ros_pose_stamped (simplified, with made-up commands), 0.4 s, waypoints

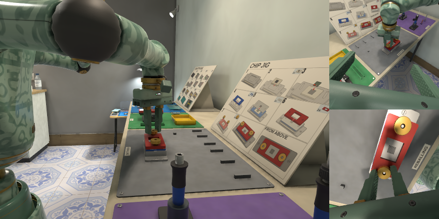R 495 -263 52, 1 0 -100, -97 -23 -1, 26. L 399 -8 280, 38 -78 -50, -93 -31 -21, 110. Camera 265 -801 220, 44 88 -18, 90 -44 2
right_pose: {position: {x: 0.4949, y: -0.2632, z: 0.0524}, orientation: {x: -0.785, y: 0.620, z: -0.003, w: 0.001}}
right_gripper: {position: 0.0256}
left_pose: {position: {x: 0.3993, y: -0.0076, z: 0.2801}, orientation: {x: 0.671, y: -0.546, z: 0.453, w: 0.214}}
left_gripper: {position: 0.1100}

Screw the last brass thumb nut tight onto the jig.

right_pose: {position: {x: 0.4942, y: -0.2635, z: 0.0518}, orientation: {x: -0.558, y: 0.830, z: 0.000, w: 0.001}}
right_gripper: {position: 0.0184}
left_pose: {position: {x: 0.3991, y: -0.0078, z: 0.2801}, orientation: {x: 0.671, y: -0.546, z: 0.454, w: 0.214}}
